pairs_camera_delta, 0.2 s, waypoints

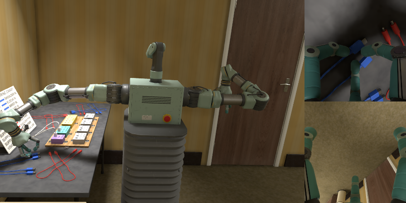R 457 39 1601, -7 96 27, -9 -28 96, 142, tips 0 -82 147, 71 41 147, -71 41 147. L -672 284 1367, 29 78 56, 82 -50 28, 24, tips 0 20 133, 17 -10 133, -17 -10 133. Base. Camera 719, 7 -96 -27

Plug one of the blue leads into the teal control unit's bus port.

R: position x=+0 y=+0 z=+0 rotation rx=+0.0 ry=+0.0 rz=+0.1 | L: position x=-2 y=+7 z=+3 rotation rx=-4.9 ry=+0.5 rz=-3.2 grip=+1 thumb thumb_x=+0 thumb_y=+0 thumb_z=+0 index index_x=+0 index_y=+0 index_z=+0 middle middle_x=+0 middle_y=+0 middle_z=+0 | base forward=-1 left=+0 turn_left=+0.0
